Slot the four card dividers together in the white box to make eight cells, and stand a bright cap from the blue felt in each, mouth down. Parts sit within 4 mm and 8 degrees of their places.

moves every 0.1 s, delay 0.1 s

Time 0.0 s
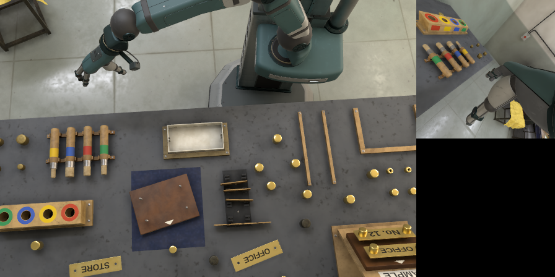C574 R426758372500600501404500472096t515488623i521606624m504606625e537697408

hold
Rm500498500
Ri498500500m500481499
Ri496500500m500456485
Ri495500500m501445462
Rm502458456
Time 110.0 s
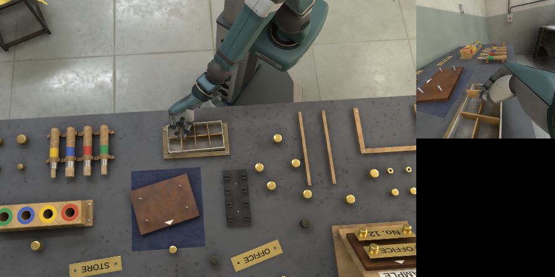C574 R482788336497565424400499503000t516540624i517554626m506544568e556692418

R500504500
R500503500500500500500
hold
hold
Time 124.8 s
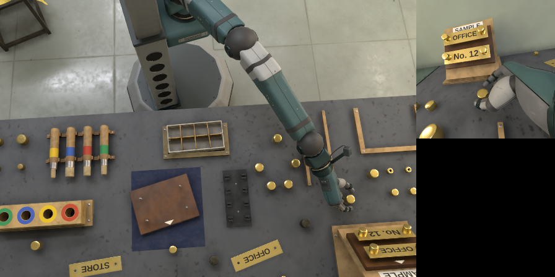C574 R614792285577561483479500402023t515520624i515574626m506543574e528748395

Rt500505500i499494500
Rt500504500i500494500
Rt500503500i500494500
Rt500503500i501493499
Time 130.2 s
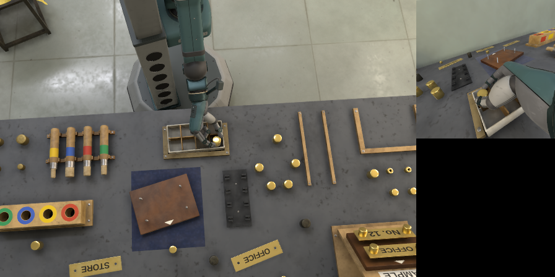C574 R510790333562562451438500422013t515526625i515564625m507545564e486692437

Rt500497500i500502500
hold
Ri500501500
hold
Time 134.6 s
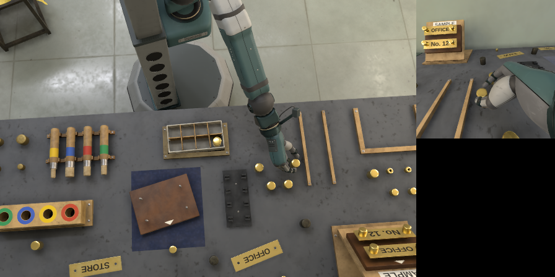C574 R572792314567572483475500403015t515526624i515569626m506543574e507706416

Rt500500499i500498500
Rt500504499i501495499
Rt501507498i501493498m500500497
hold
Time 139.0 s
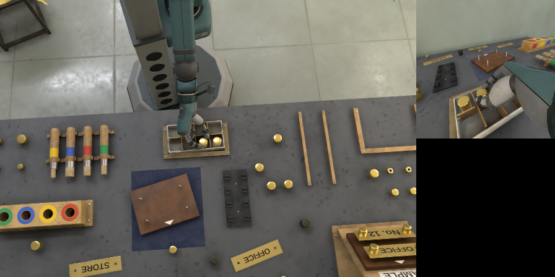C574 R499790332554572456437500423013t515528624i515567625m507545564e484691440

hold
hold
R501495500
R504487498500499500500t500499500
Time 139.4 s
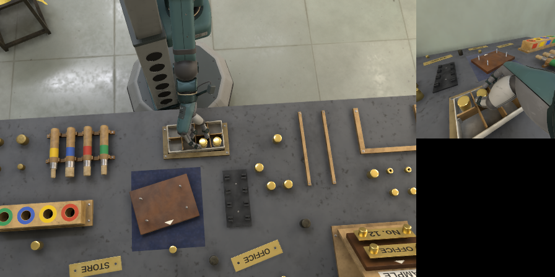C574 R499790332554572456437500423015t515527624i515568625m507545564e484691440

R515482492501496501500t500499500m500500502
R531484483501493501500m500499505
R542488477501491501500m500499507
R547492475501490501500m500499506
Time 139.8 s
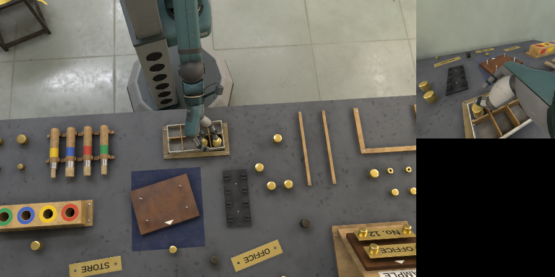C574 R508783327556573461442500418015t515526624i515568625m507544568e485691441

R548494476501490501500m500500505
R548496476501491501500m500500502
R549497475500491501500m500500502
R550498475500491502500
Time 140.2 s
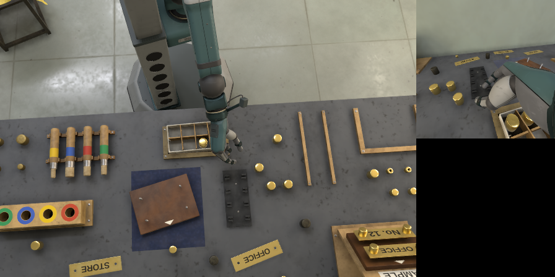C574 R528781317559575470454501411015t515526624i515568625m507543573e489694432

R550499475500492502500
R549500475500493501500
R549501475500493501500
R549502475500493501500
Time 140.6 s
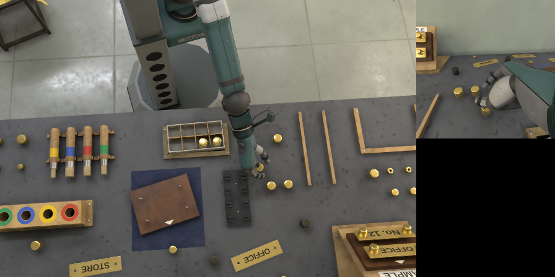C574 R549781306560577478465500406015t515526624i515568625m507543574e497700421

R548503476500493501500
R546504477500494501500
R539506480500495501500
R527507486500497501500
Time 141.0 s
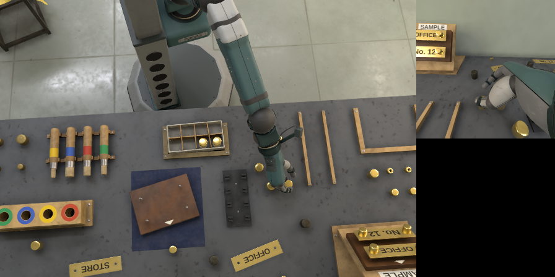C574 R569782296560578484474500403015t515526624i515568625m507543574e506711410

R514505493500498500500
R506502497
R502501499
hold
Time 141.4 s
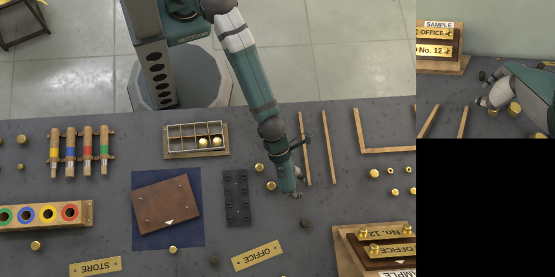C574 R574784293560579486477500403015t515526624i515568625m507543574e510717405

hold
hold
R492497504500501500500
R484494509
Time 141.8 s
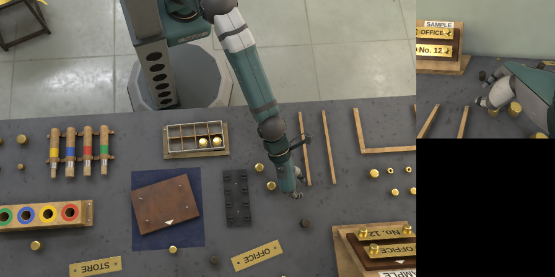C574 R574784294560579486477500403015t515526624i515568625m507543574e510717405

R473493516500502500500
R468496519500503500500
R475502515500503500500
R485507509
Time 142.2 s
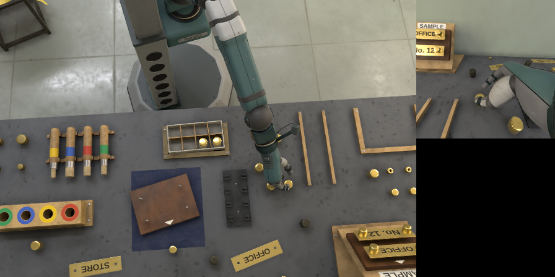C574 R563782300559579483473500404015t515526624i515568625m507543574e505709411

R493507503
hold
R499501501
hold
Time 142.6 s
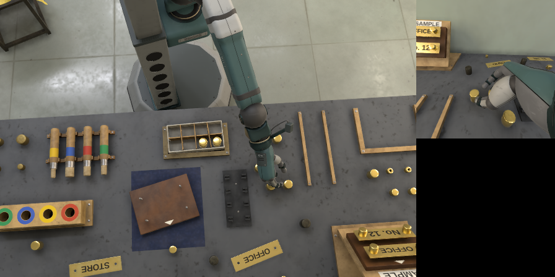C574 R560784301559579483472500404015t515526624i515568625m507543574e503707413

R500500500
hold
R501500499t500494500i500506500
R507501495
R514504491500499500500
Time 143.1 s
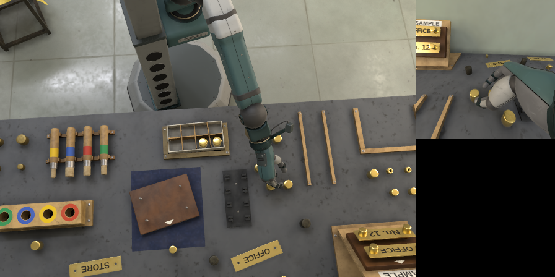C574 R560785301559579483472500404019t515523624i515571625m507543574e503708412

R515508490500499500500
R511511492500499500500
R505512496
R501513499
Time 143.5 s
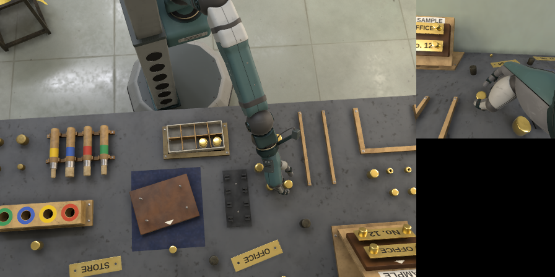C574 R566788298559579484474500404023t515520624i515574625m507543574e506712408

R500509500
R500504500
hold
hold
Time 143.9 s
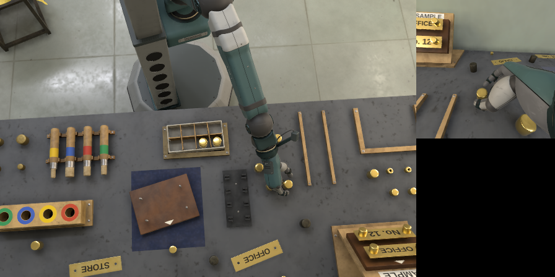C574 R566792297559579484474500404023t515520624i515574625m507543574e507714407

Rt500505500i500496500
hold
Ri500496500
R500500500t500504500i500496500
Rt500503500i500496500
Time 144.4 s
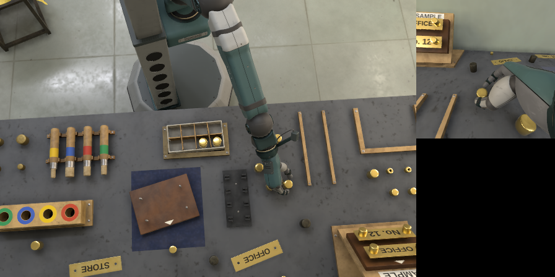C574 R566791297559579484474500404017t515525624i516570625m507543574e507714407

Rt500503500i500496500
Rt500503500i500495500
Rt500504500i499500500
Rt500502499i500498499
Rt500505498i501494498m500500498
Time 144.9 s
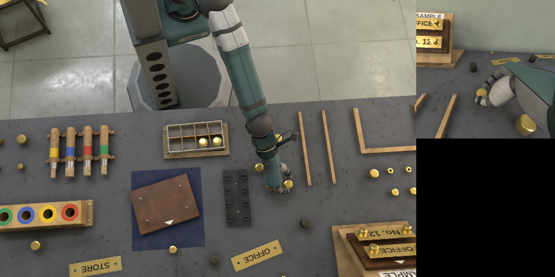C574 R566791297559579484474500404012t515528624i515567626m507543574e507714407

Ri501493498m500500497
Rt500505499m500500497
R500498500m500500497
R499488500m500500497
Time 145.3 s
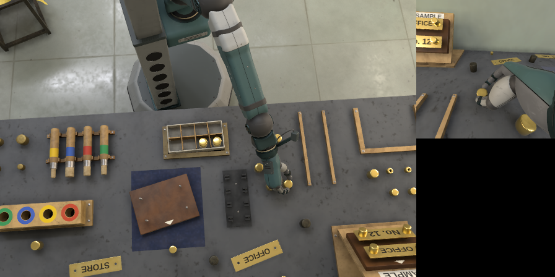C574 R566792297559579484474500404012t515528624i515566625m507543571e507714407

R496478502m500500497
R483471508500502500500
R467470514500504500500m500500497
R456475519500505500500
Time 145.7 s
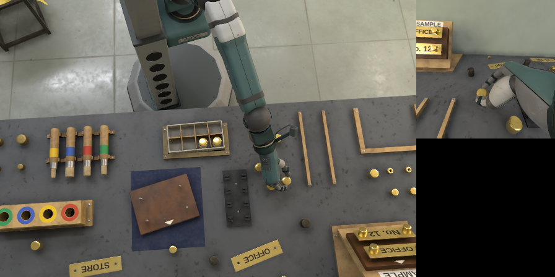C574 R561782299559579483472500404012t515528624i515566625m507543568e505710410

R452484522500506500500
R450491522500507500500m500501498
R448494522500507500500
R448496523501508501500
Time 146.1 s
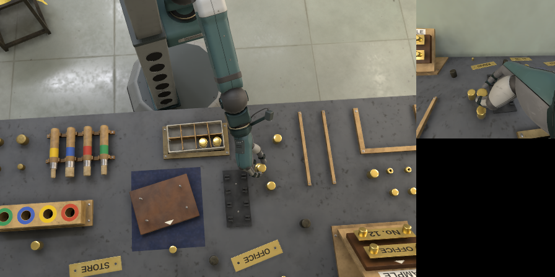C574 R540776308558578477463500407012t515528624i515566625m507544565e495699423

R448498522501508501500
R447500522501508500500
R447502523500509500500
R447503523500509500500
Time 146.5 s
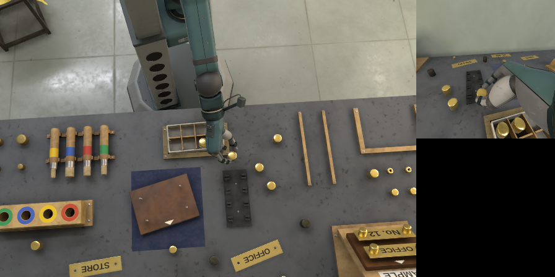C574 R518775318554578470452500412012t515528624i515566625m507544564e488693434

R447505522501510501500
R448507521501510501500
R451508520500510500500
R462509516500508500500
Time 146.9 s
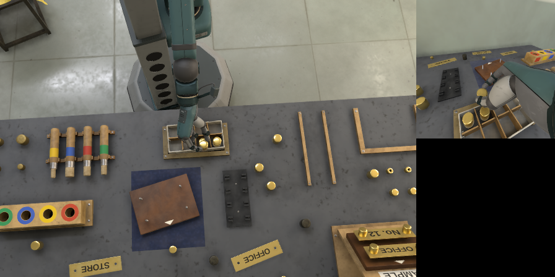C574 R497777327550579463440500420012t515528624i515566625m507544564e483690444

R476509510500505501500
R487507504
hold
R497500500
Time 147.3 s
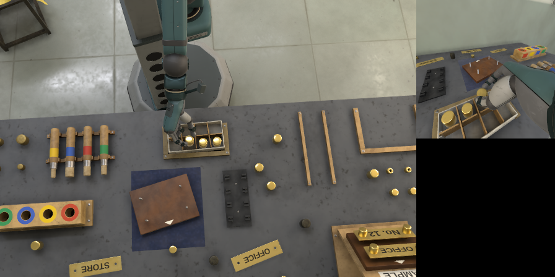C574 R488780331547579460435500424012t515528624i515566625m507544564e482689447

hold
R499500500
hold
R500501500
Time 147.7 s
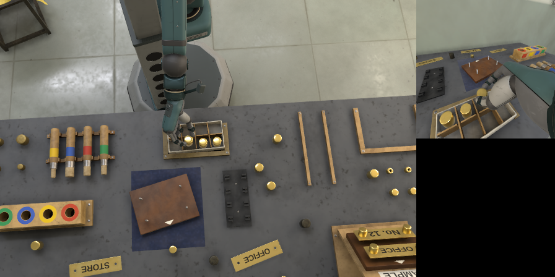C574 R488780331546579460435500424012t515528624i515566625m507544564e482689447

R500507500
R500514500
R500518500
R500519500
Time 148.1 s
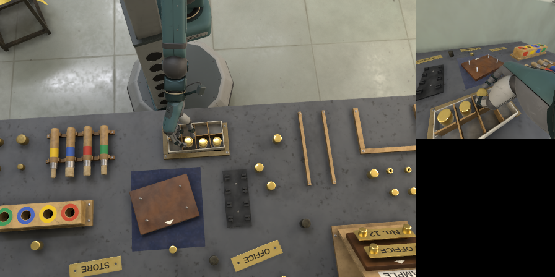C574 R488784331546579460435500424012t515528624i515566625m507544564e482690445

R500514500
R499508500
R499504501
R500502501
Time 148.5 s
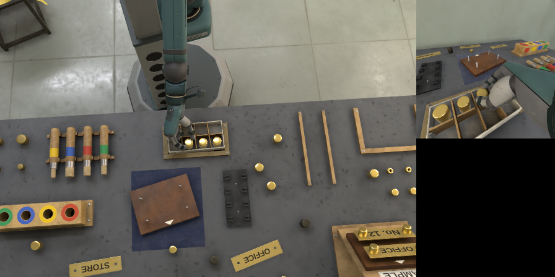C574 R487790331546579460435500424012t515528624i515566625m507544564e482691441

hold
R500500500
hold
hold
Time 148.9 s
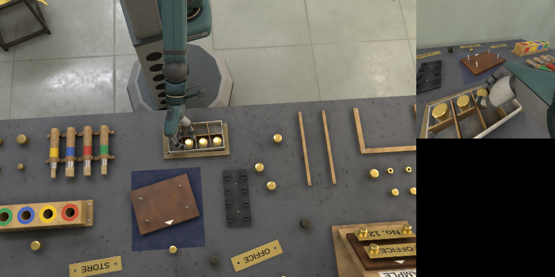C574 R488790331546579460435500424012t515528624i515566625m507544564e482691440

hold
Rt501504499i501497499
Rt500501500i500499500
Rt500499500i500501500
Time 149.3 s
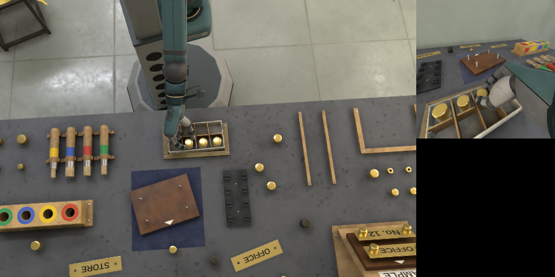C574 R488790331546579460435500424012t515528624i516566625m507544564e482691440

hold
R500498500
R500493500
R500486500i500499500
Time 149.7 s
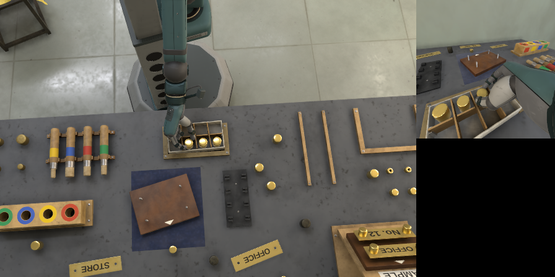C574 R488789331546579460435500424014t515527624i515567625m507544564e482691441

R500480500m500500502
R500477500t500499500i500501500m500499505
R500482500m500499507
R500489500m500498504
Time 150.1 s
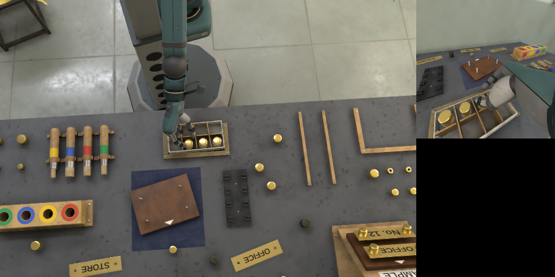C574 R488781331546579459435499424014t515526624i515567625m507543568e482690446

R500495500m500499503
R500497500m499500502
Rm499501503
hold
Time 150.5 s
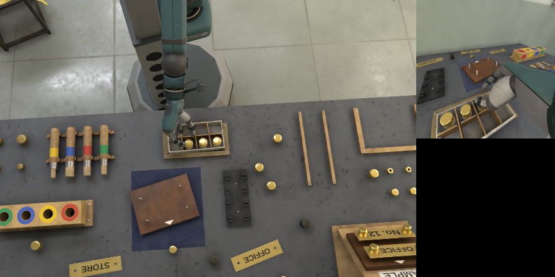C574 R487779331546579460435500424014t515526624i515568625m506542572e482689448

hold
B498500502
B491500513
B481500529
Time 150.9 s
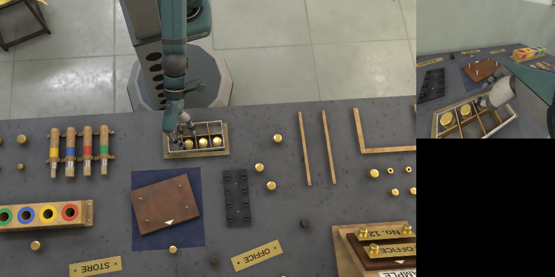C574 R488779331546579460435500424015t515526624i515568625m506543574e482689448

R499500499 B475499537
B480499530
B489500513
B487500502
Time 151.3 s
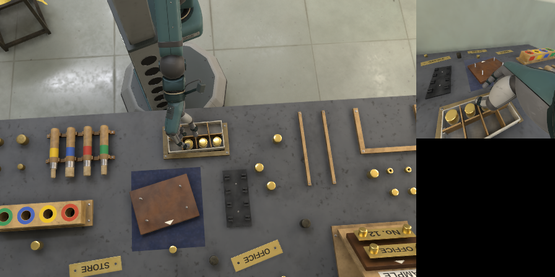C574 R490779330550579464442500418015t515526624i515568625m506543574e474689446

B473500501
B459500504
B453500506
B457500506
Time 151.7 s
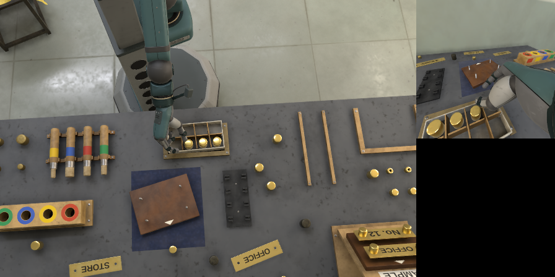C574 R482779326550579464443500418015t515526624i515568625m506543574e465689442

B470500505
B487500502
R502500501500500500500
R501500501
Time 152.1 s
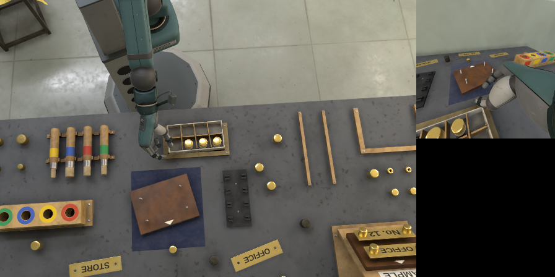C574 R472779321551579465444500417015t515526624i515568625m506543574e453689437

hold
hold
hold
R510499497500498499500
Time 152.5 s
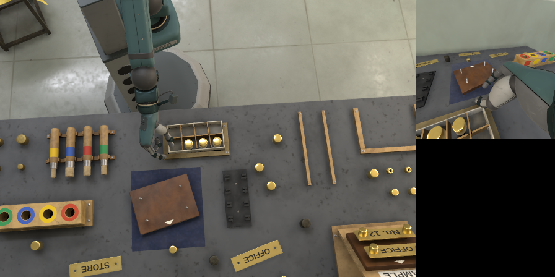C574 R472779321551579465443500418015t515526624i515568625m506543574e453689437

R522499494499497498500
R535500490498495497500
R545501487497493497500
R550501486497493496500
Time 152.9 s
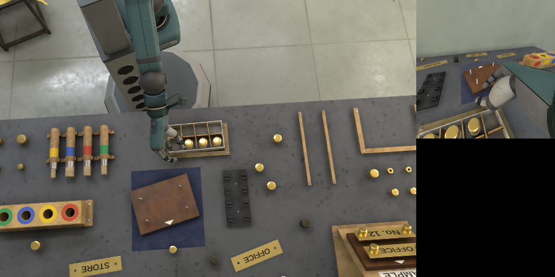C574 R483779318555577467448500414015t515526624i515568625m506543574e454690434

R552502486498493496500
R553502486498493495500
R553503486497494495500
R553503486497494495500
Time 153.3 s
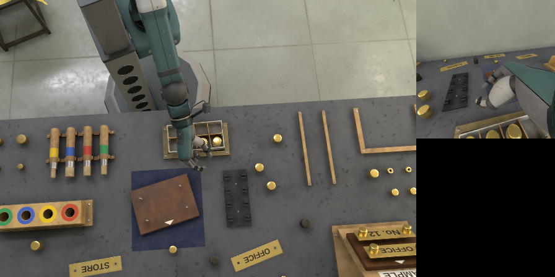C574 R504779312562572470457500410015t515526624i515568625m506543574e460693425

R553503486498494495500
R552504486498495495500
R552505486498495495500
R551507486498495495500
